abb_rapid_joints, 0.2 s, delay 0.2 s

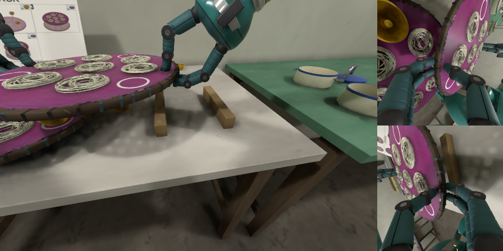R joints 90 58 -73 114 -88 40 -14, 454 27 900, 7 71 -71, -7 -70 -71, 15, tips 0 -15 145, 12 17 146, -12 16 147. L joints 74 88 -66 80 -36 76 -98, 485 339 901, -7 -71 -70, -7 -70 71, 14, tips 0 15 144, 12 -17 147, -12 -16 147. Torso joints 428. Base. Head 0 38. Camera 189 0 975, 79 0 -62, 0 -100 0
T_ROB_R: MoveAbsJ [89.8,58.3,-72.5,114.0,-87.9,39.7,-14.0], vmax, fine, tool0;
T_ROB_R: g_MoveTo 14.6;
T_ROB_R: Set_thumb [0.0,-15.3,144.7];
T_ROB_R: Set_index [11.5,16.8,146.4];
T_ROB_R: Set_middle [-11.5,16.1,147.0];
T_ROB_L: MoveAbsJ [74.3,87.5,-66.5,79.9,-36.2,76.2,-97.7], vmax, fine, tool0;
T_ROB_L: g_MoveTo 14.3;
T_ROB_L: Set_thumb [0.0,14.9,144.2];
T_ROB_L: Set_index [11.5,-16.5,146.5];
T_ROB_L: Set_middle [-11.5,-16.4,146.5];
Set_torso [428.3];
Set_base [0.0,0.0,0.0];
Set_head [-0.1,38.0];

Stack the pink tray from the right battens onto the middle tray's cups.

T_ROB_R: MoveAbsJ [94.4,41.6,-72.2,98.6,-82.3,45.3,-23.3], vmax, fine, tool0;
T_ROB_R: g_MoveTo 0.2;
T_ROB_R: Set_thumb [0.0,-6.0,141.5];
T_ROB_R: Set_index [11.5,6.1,142.4];
T_ROB_R: Set_middle [-11.5,5.2,142.6];
T_ROB_L: MoveAbsJ [64.9,99.0,-67.1,78.8,-27.0,75.5,-106.5], vmax, fine, tool0;
T_ROB_L: g_MoveTo 0.4;
T_ROB_L: Set_thumb [0.0,5.7,140.8];
T_ROB_L: Set_index [11.5,-6.7,142.7];
T_ROB_L: Set_middle [-11.5,-6.6,142.7];
